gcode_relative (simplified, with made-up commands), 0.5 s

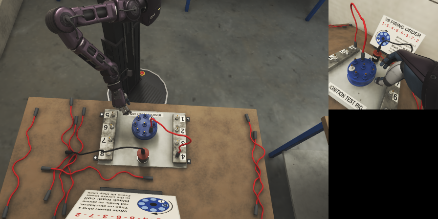R 264 -459 1030, 34 15 -93, 57 -82 7, 34, tips 12 16 105, 20 63 106, 5 62 105, -8 33 56, -18 33 50. Base. Camera 596 -858 2069, -16 42 -90, 86 51 8

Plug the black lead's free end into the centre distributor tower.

G91 G1 X-24.9 Y-37.1 Z-1.6 A-3.6 B3.6 C-3.6 S34.1
